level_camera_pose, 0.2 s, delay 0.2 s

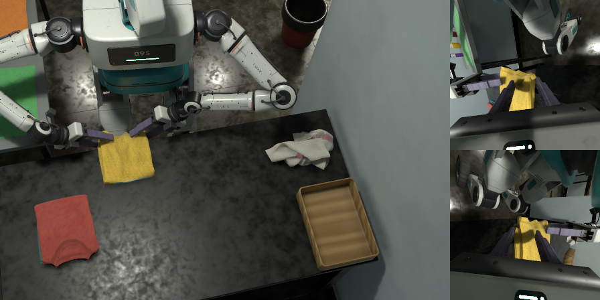R -285 1869 904, 70 68 24, 68 -73 8, 56. L -164 1873 933, -72 68 -15, 66 73 19, 57. Base. Camera 1882, 7 90 43, 100 -7 0
R429967476570568524568427508056 L459968483428568485566573519057 B500500500

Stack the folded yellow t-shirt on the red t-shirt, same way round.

R429967476570568524568427508031 L459968483428568485565574518037
